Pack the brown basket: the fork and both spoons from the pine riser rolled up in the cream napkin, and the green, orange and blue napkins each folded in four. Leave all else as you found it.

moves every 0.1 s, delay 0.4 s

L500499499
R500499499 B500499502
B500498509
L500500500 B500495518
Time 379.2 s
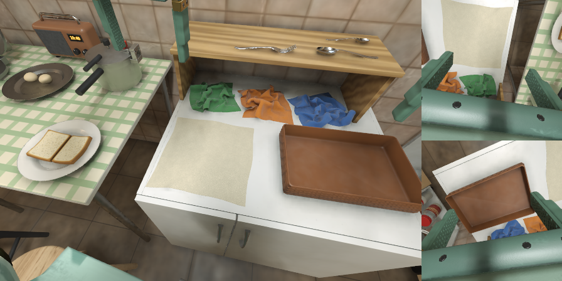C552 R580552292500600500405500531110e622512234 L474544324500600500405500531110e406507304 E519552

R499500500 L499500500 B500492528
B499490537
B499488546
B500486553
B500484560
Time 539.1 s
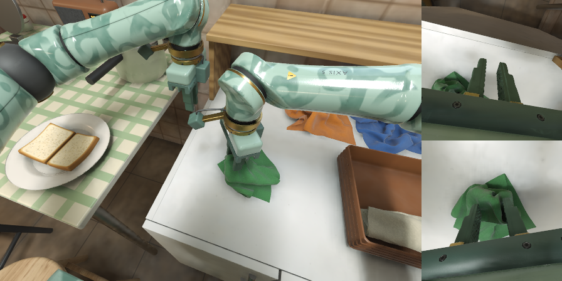C552 R512603309500600499473500596034e576536277 L487588340500600500531500595017e420549314 E519552

R503493496500491500500 L504503500500481500500
R504498494500490500500 L505503499501481500500
R505499491500489500500 L506503499501481500500
R506500488500489500500 L507502498500481499500
R507500487500489500500 L506503499500481499500
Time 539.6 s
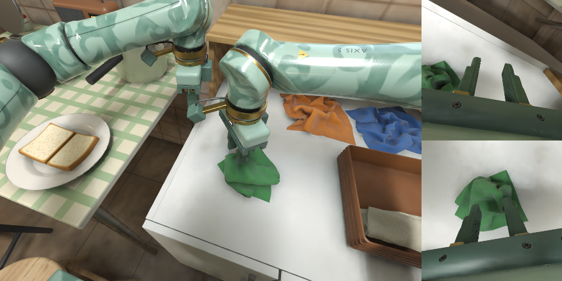C552 R512595308500600500461500592034e577530276 L489589341500600500503500600033e421547315 E519552

R509499486500488500500 L506503499500482500500
R509499485499487500500 L507504498500481500500
R509499485499488500500 L508504497500481500500
R508499485500488500500 L508503497500481500500
R508499485500488500500 L509503497500482500500e507501501
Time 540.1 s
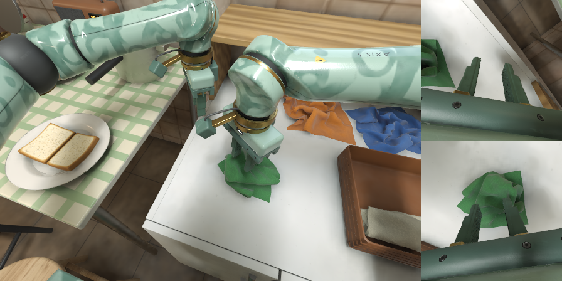C552 R516595303500600501443500583034e581529274 L492591340500600500468500595033e423545315 E519552

R508500485500489500500 L509504497500481499500
R507500487500490500500 L509505497500481499500
R506499489500491500500 L509504497501481500500
R504499491499492500500 L510504496500481500500
R504500493500492500500 L511505496500482500500
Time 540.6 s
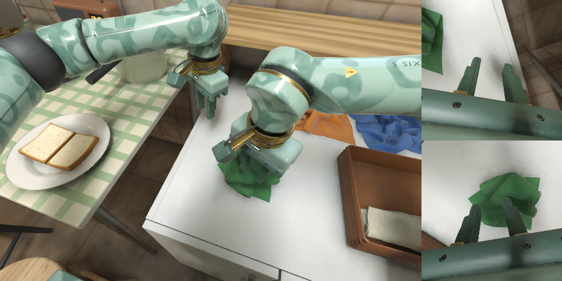C552 R520595296500600500428500569034e588527271 L496593339500600500440500580033e427544316 E519552

R503500493500492500500 L512505495500482500500
R503500493500493499500 L512505495500481500500
R503501493501493499500 L513505494500481499500
R503502493501493500500 L513506494500481500500
R503502494501493500500 L514506493500481500500
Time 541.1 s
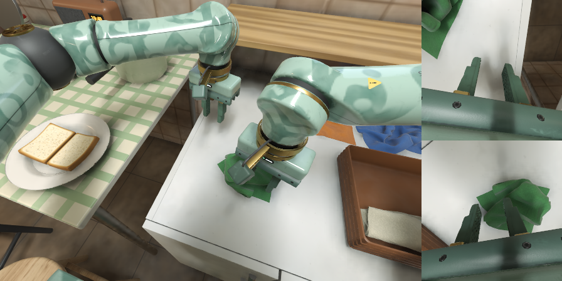C552 R523595290500600500416500555034e592526269 L502596338500600500414500552033e431543317 E519552

R503503494501494499500 L515506493500482500500
R502503494501494499500 L515507492501482499500
R502503494501494500500 L516507492501481499500
R502503495502494500500 L517507491500481500500
R502504495502495499500 L518507491500481500500
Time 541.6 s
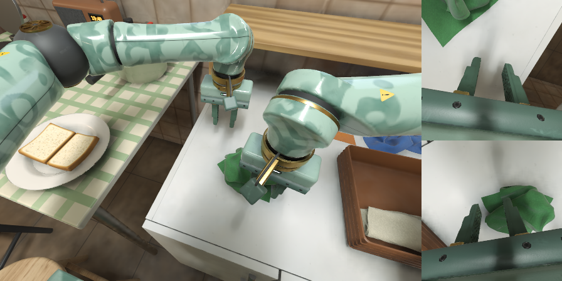C552 R525596287501600502410500543034e593525268 L509600335500600500402500519033e437542317 E519552

R502504496502496499500 L518507491500481500500
R501504496502496499500 L518507491500482499500
R501504496502496499500e501503500 L518508490500482499500
R500504497502496499500e500504501 L518508490500482500500
R500503498501497499500 L515506492500486500500
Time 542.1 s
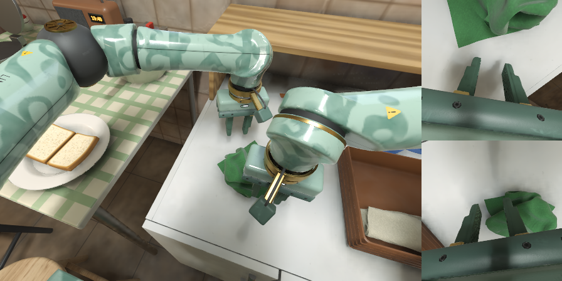C552 R526598285501600505406500535034e594525267 L517604331500600500401500487033e445542317 E519552

R500502499 L510504495500491500500
L504501497501495499500
L501500499
L500499500500500500500
hold
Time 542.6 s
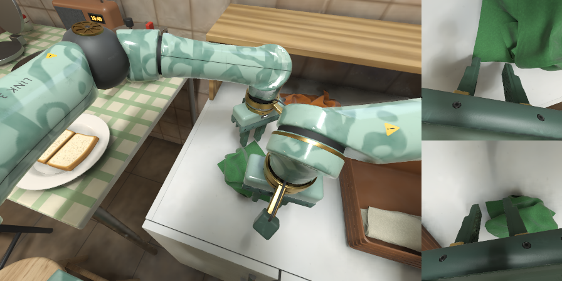C552 R526600283503600508404501528034e594526267 L526608326500600500410500456033e454542316 E519552

hold
L500503500
L500507500
L500509500
L500509500
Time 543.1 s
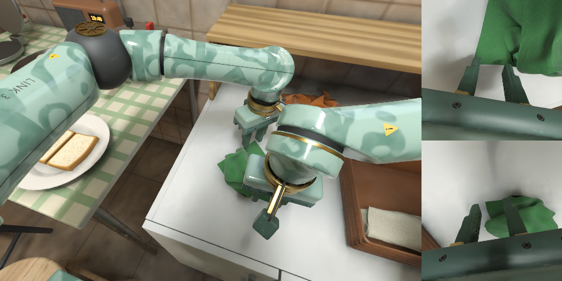C552 R526600283503600508404501528034e594526268 L527608326500600500412500453033e456542316 E519552

L500509499
L500509499
L500508500
L500507500
L500504500
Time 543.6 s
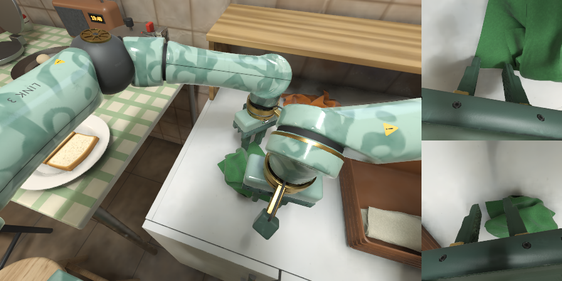C552 R526600283503600508404501528034e594526268 L527612326500600500412500453033e456544315 E519552

hold
hold
L499502499500500500495
L497502498
L496502498500500500495
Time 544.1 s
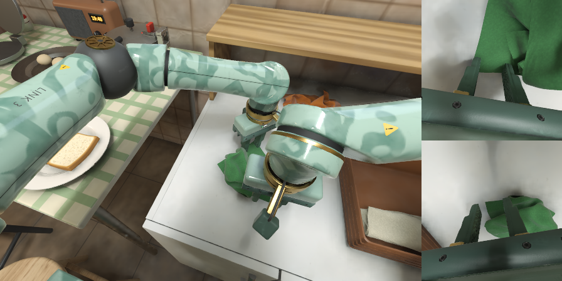C552 R527600284503600508404501528034e594526268 L528615326500600500412500453033e457547315 E519552

L496502498
L496502498500500500495
L496502498
L496502498500500500495
L496503498
L496502498500500500495
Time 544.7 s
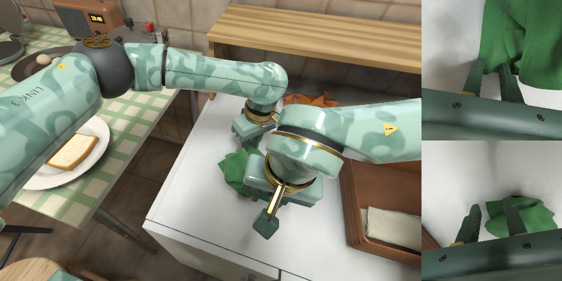C552 R526600284503600508404501528034e594526268 L527615326500600500412500453024e455546316 E519552

L496502497
L498502498500500501497
hold
L499503499500500500497
hold
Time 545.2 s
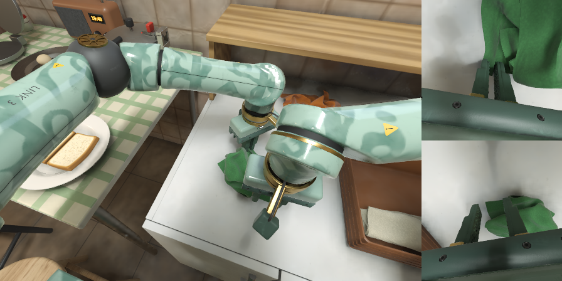C552 R526600284503600508404501528034e594526268 L525615325501600500412501453009e453546316 E519552

hold
L499497501499502500500
L499491505499504500500
L502488511501507500504
L505489516503509500500
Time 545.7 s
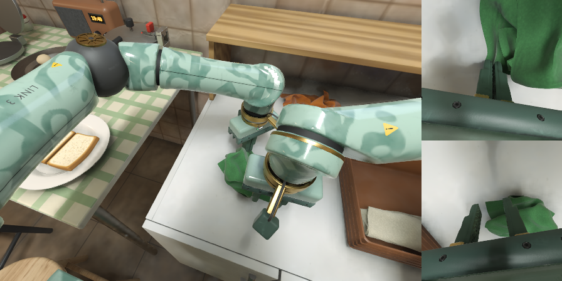C552 R527600284503600508404501528034e594526268 L525615325501600501412501453002e453546316 E519552

L507492519505511499500
L508494520506512499500
L508496520507513499500
L508498520508514500500
L508499519509514502500
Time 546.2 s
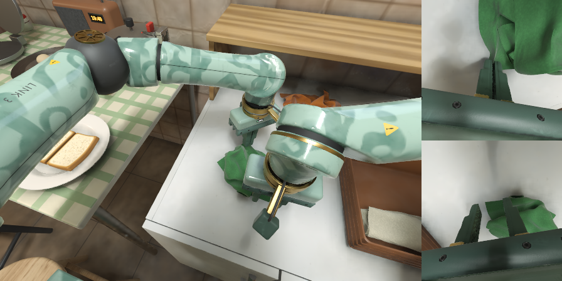C552 R526600283503600508404501528034e594526268 L525612328501600501408501460002e454545316 E519552

L507499517509513504500
L505499513508510504500
L504499509506507503500
L502499505504504502500
hold
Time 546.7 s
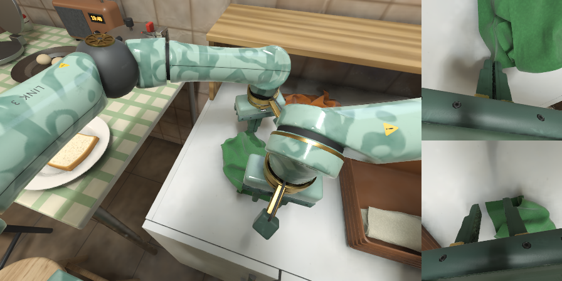C552 R526600283503600508404501528034e594526268 L530610340502599514401504485002e458546315 E519552

hold
hold
R500503505 L500499499
R501507510498500501500
R501512515497501501500
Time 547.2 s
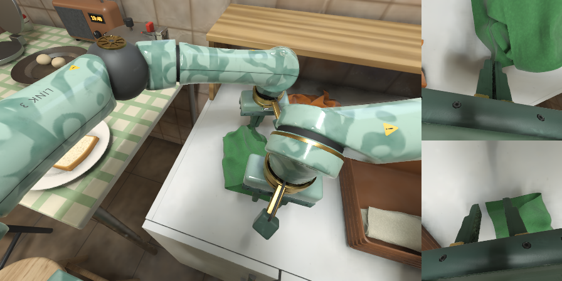C552 R526600283503600508404501528034e594526268 L532610344499597523400500497002e462546314 E519552

R502516517497501502500
R501517514497501501500
R501515510498501501500
R500513506499500501500
R501511504
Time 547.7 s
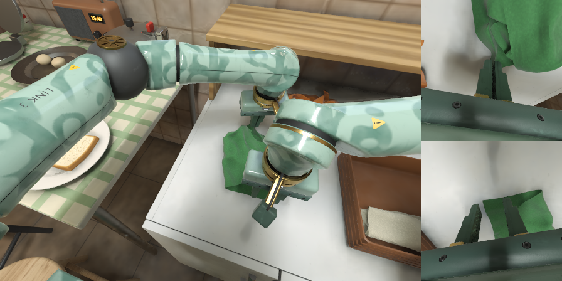C552 R527603287502600505404500529034e594529268 L532610344499597523400500497002e462546314 E519552

R501510502499500500500
R500509502
R499509501
R500508500
R500505500
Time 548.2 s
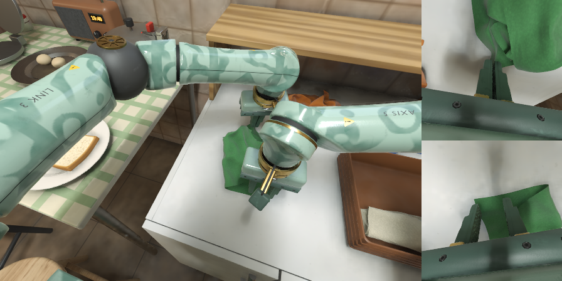C552 R527611292500600501404500529034e593534269 L532610344499597523400500497002e462546314 E519552

hold
hold
R499502500500500500495
R498502500
R497502501500500500495
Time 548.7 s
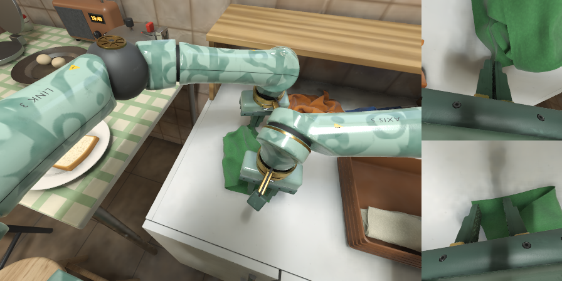C552 R527615294500600501404500529034e592537270 L532610344499597523400500497002e462546314 E519552

R497502501
R497502501500500500495
R496502500
R496502500500500500495
R496502500
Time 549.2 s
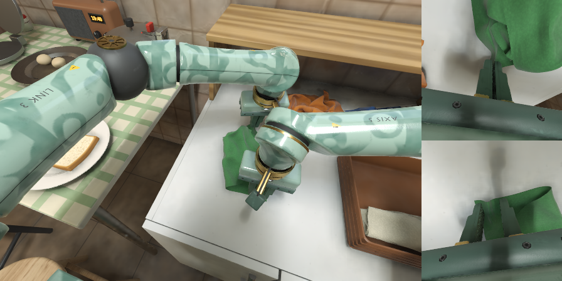C552 R527615294500600501404500529025e592537271 L532610344499597523400500497002e462546314 E519552

R497502500500500500495
R497502500
R498502500500500500497
hold
R499502500500500500497
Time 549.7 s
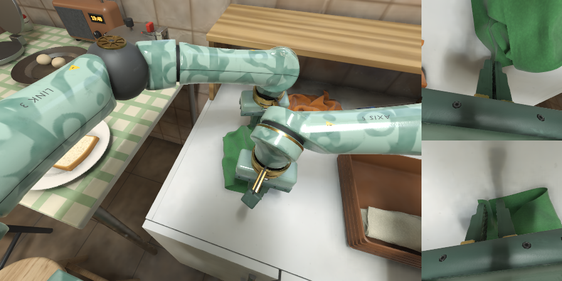C552 R525615294500600501404500529015e590537271 L532610344499597523400500497002e462546314 E519552

hold
hold
hold
R500496498500499501500 L500497500500503500500
R500490496500498501504 L500494499500506500500
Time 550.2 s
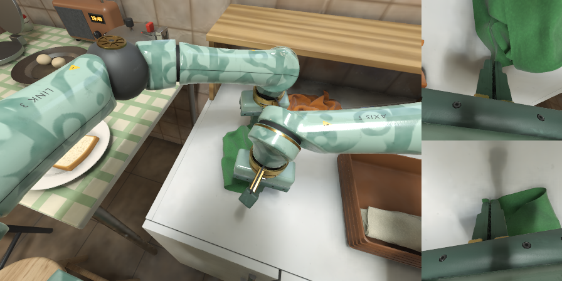C552 R524615295501600501404500529002e589537272 L532610344499597523400500497002e462546314 E519552

R500481494500496500500 L500489499500509500500
R500476493500495499500 L500485498500510500500
R501474493500496500500 L500483498500509500500
R501474492499496500500 L500483499500506500500
R500471492499496500500 L501479499
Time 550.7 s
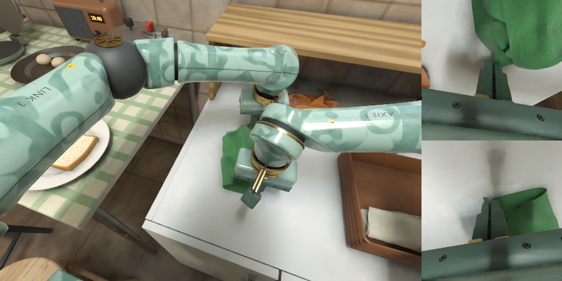C552 R524612293500600501404499527002e590536271 L532608344501597523400500502002e461546314 E519552

R500469492500497500500 L501475500500501500500
R500467491500497500500 L501470500
R500466491500497500500 L500467500
R500467492500497500500 L500464500500499500500
R500467492 L500464501
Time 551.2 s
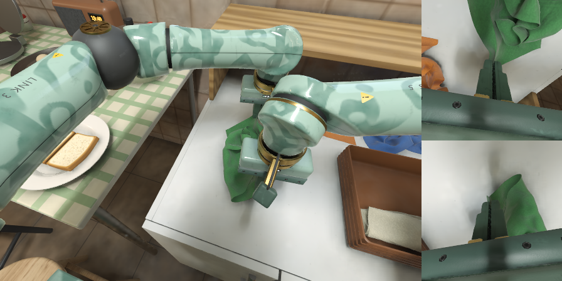C552 R524598290500600500402500520002e592527269 L532598344503597522401500514002e459541315 E519552

R501467492499498499500 L501464500500499500500
R502466493500498499500 L501464499
R503465494500498500500 L501464498500499500500
R504465493 L503465497
R505466493500498500500 L505466496500499500500
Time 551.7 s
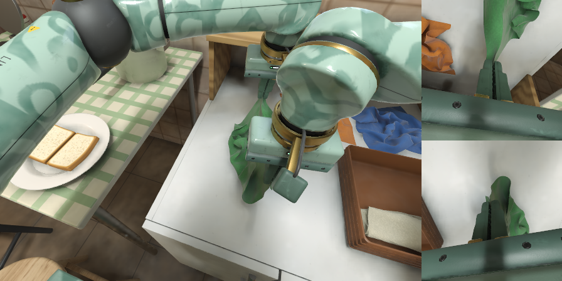C552 R525582286500600501401499516002e594516265 L532583344503597522401500513002e459532314 E519552

R507465494 L506465496
R509466493 L508465495
R511469493499499500500 L511468494
R515475493 L514474493
R518482493 L517481494500499500500
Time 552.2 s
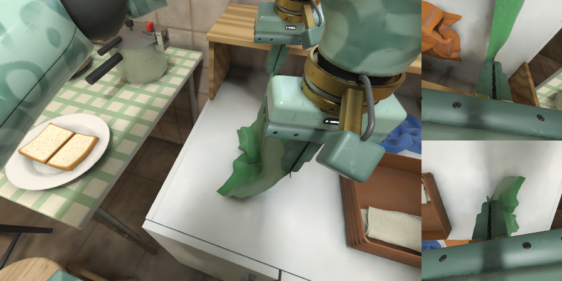C552 R527562282500600501401500512002e596506259 L534562343503597522401500511002e462521311 E519552

R520489495 L519488496
R520493497 L520493497
R517497498 L517497498
R512498498 L513498499
R506499498
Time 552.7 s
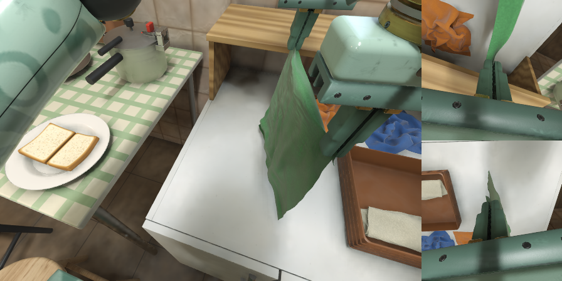C552 R535549279499600500401499511002e601499250 L541549340503598522401500510002e471513305 E519552

L502499499
hold
hold
hold
hold
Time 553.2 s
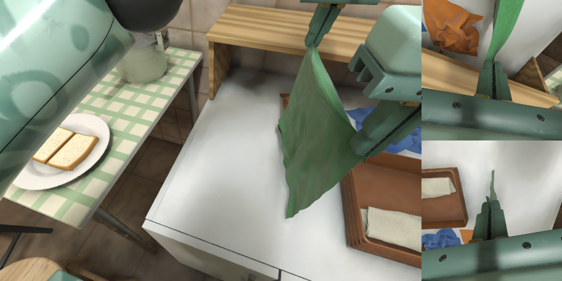C552 R541548278500600500401500511002e606500245 L548548339503598522401500510002e481513299 E519552

hold
hold
hold
hold
hold
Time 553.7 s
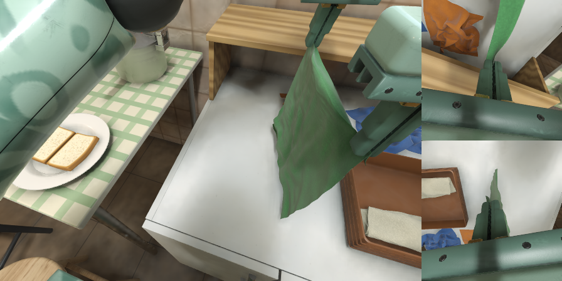C552 R541548278500600500401500511002e606500245 L548548339503597522401500510002e482513299 E519552

hold
hold
hold
hold
hold
